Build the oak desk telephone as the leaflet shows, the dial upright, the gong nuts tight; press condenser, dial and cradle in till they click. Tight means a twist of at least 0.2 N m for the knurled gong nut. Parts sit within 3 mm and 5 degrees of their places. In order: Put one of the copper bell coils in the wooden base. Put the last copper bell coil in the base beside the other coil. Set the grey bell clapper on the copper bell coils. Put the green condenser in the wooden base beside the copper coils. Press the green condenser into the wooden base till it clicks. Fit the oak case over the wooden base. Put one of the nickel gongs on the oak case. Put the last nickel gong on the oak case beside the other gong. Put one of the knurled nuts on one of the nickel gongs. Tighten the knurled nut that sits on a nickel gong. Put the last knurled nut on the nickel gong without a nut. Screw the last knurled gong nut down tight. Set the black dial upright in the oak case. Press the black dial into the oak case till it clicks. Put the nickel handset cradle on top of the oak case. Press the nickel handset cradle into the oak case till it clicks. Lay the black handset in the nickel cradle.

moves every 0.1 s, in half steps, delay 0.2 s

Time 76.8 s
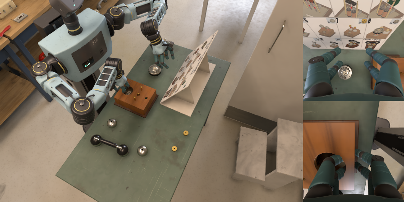C558 R443761431502600499411502545000t519493630i519507630m481507630r481492630e419695360 L510724450538591481454501411056t519536631i519464631m481465631r481536631e500692533

Rt500511495i500483491m500483491r500517491
Rt500499500i500501500m500501500r500499500
R498500501499500498500t500497500i500503500m500503500r500497500
Rt500496500i500505500m500505500r500496500 Lm500499500
R498498501t500483500i500519500m500519500r500483500
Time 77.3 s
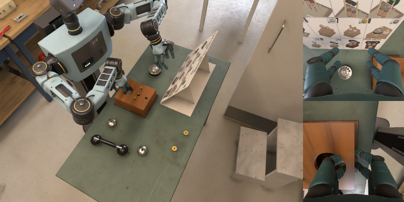C558 R443761431502600499411502546002t519490630i519509631m481509631r481490631e418695359 L510724450538591481455501411067t519542631i519459631m481458631r481541631e500692533

R498484499t500481500i500520500m500519500r500481500
R498464499t500487500i500514500m500514500r500486500
R498432499r500494500
R497402497
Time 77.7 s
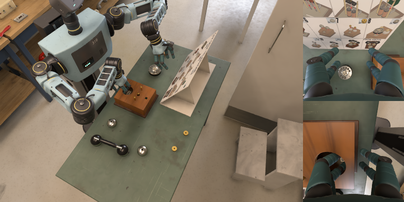C558 R443760431503600499411503545035t519474631i519525631m481525631r481475631e419695360 L510724450538591481455501411068t519542631i519458631m481458631r481542631e500692533

R500382485499496502500
R503378468497492503500 L496498499
R514400433492486506500 L494500486500502500500
R522430398488480507500 L487502467500506500500
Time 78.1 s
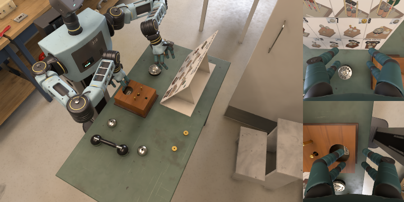C558 R444745430503600498411503545040t519472631i519528631m481528631r481472631e418689359 L510724450538591481454501411068t519542631i519458631m481458631r481542631e500692533

R530456371483474507500 L475508436500514500500
R532468359481472509500 L460512411500522500500
R533472355481472509500 L442516393500530500500
R531474355481472507500 L423518387500536500500e534520381
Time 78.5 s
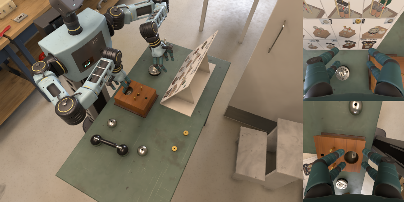C558 R448734414500600492406502535040t519472631i519528631m481528631r481472631e412683353 L508725444537591480451501413068t519542631i519458631m481458631r481542631e503693529

R531476355479472506500e444468471 L410520389500538500500
R531476355478470504500e446456478 L398520394500538500500
R531476355478470504500 L390522400500540500500
R533474355479470502500 L384522407498540499500
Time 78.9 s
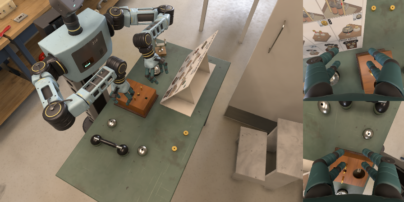C558 R453730392497598483402501520040t519472631i519528631m481528631r481472631e402680347 L497728426533591474436501423068t519542631i519458631m481458631r481542631e508696511

R533474355479470502500 L380522412498540501500
R531474355479470502500 L377522415498540501500
R531476355477472501500 L376522419499540502500
R530476359477472499500 L376522419499540502500
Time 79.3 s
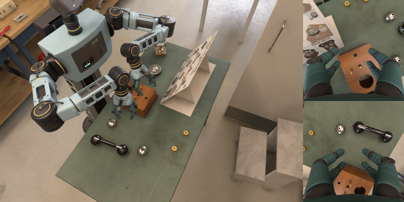C558 R459726369500596472400501503040t519472631i519528631m481528631r481472631e395675344 L479732411527591468421502439068t519542631i519458631m481458631r481542631e509699491

R529480369480474498500 L376522419499540502500
R524488386482476499500 L376522419499540502500
R518502418486482498500 L376522421499540502500
R511516449 L377524421499540502500
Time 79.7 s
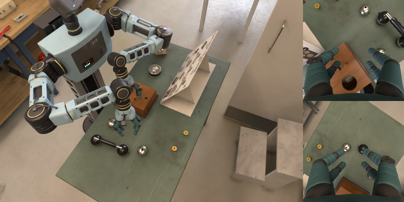C558 R465722345505592462401500487040t519472631i519528631m481528631r481472631e389674342 L457736396518591463409502459068t519542631i519458631m481458631r481542631e502701468

R505518476 L383538425498538501500
L394554430498534501500
L417572448498528501500
L444582464498520501500
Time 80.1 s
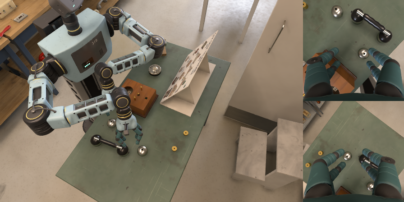C558 R466724338507591459401500483040t519472631i519528631m481528631r481472631e388676341 L439742383510591461402502479068t519542631i519458631m481458631r481542631e491702453

L468576482
L485560493e487532500
L496536499e494524505
hold
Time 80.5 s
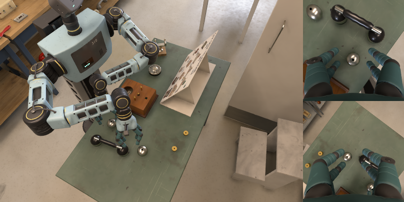C558 R466724338507591459402500483040t519472631i519528631m481528631r481472631e388676341 L431752378506591460401501487068t519542631i519458631m481458631r481542631e487705449

hold
hold
hold
hold
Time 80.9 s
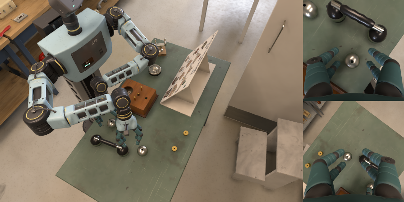C558 R466725338507591459402500483040t519472631i519528631m481528631r481472631e388676341 L431756378506591459401501488068t519542631i519458631m481458631r481542631e486708450

hold
R501498504 L501500504
R502498507 L502500507
hold
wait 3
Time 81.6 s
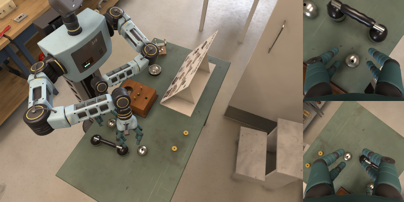C558 R466724338507591459402500483040t519472631i519528631m481528631r481472631e389676341 L431756378506591459401501488068t519542631i519458631m481458631r481542631e486708450

L501510502
L503524503502502501500
L505544506
L505554506
L503554505499500502500
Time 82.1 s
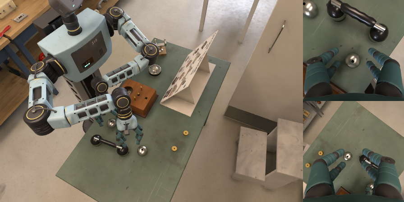C558 R466724338507591459402500483040t519472631i519528631m481528631r481472631e389676341 L432757378506591460401501488068t519542631i519458631m481458631r481542631e486709451

L501544504
L501528504
hold
hold
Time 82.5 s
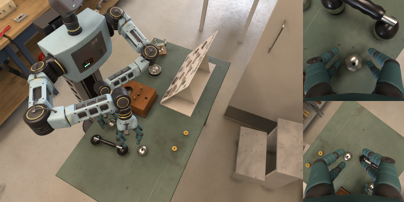C558 R466724338507591459402500483040t519472631i519528631m481528631r481472631e389676341 L432765379505592460401500488068t519542631i519458631m481458631r481542631e486712452

L499500502
hold
hold
hold
Lm500508500r500492500
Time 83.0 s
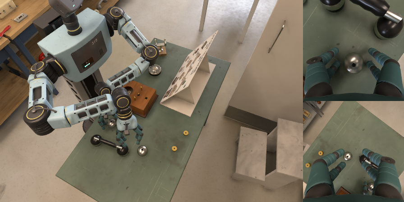C558 R466724338507591459402500483040t519472631i519528631m481528631r481472631e388676341 L432767379505591460401500488068t519542631i519458631m481458631r481542631e486713452

Lr500491500
Lm500510500r500490500
Lm500510499r500490499
Lm500510499r500490499
Lm500510499r500490499
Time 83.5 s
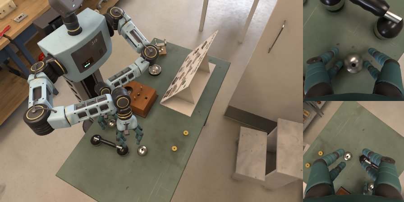C558 R466724338507591459402500483040t519472631i519528631m481528631r481472631e389676341 L432767379505591460401500488068t519542631i519458631m481466631r481533632e486713452

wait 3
R503502503500490500500t500488500i500512500m500513500r500488500 L501484502
R510508503500480500500t500486500i500514500m500514500r500486500 L503466505
R519516506500460500500 L511434512
R527526506500444500500t500495500 L521410521500502500500
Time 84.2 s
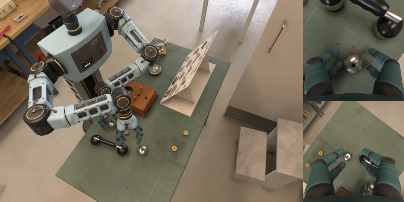C558 R467725338508591459402500482044t519470631i519530631m481530631r481470631e388676341 L432767379505591460401500488068t519542631i519458631m481467631r481533632e486713452

R535542508502428501500 L543396538500504500500
R539560508502420501500 L561394554
R538586507502422501500e490536493 L580406568500506500500
R534608506500432500500 L593418580500506500500
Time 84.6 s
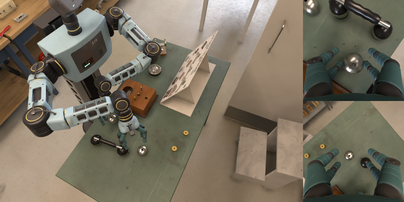C558 R471730339520591464412500452067t519458631i519542631m481541631r481459631e386679340 L436753382504591459401500489068t519542631i519458631m481467631r481533632e493706456

R522616504500450500500 L599432586501508498500
R513608504501468498500 L603440587
R505586504 L596452583502506499500
R501562502501492498500 L583462573
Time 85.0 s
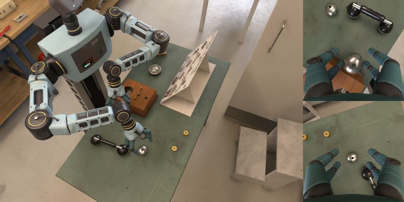C558 R477743340529592472432499426068t519458631i519542631m481542631r481458631e386684339 L449741392503591459400500492068t519542631i519458631m481467631r481533632e501702467

R499536502 L559484553502504501500
L536504534
L518514518
R498500501
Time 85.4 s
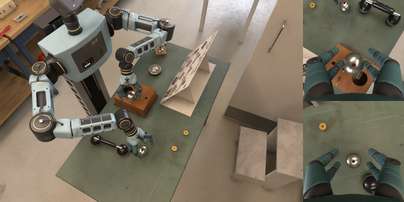C558 R478755340532591475438500421068t519458631i519542631m481542631r481458631e386689339 L462735404502591459400500495068t519542631i519458631m481467631r481533632e508698485

L503504503501500498500
L499500502
hold
hold
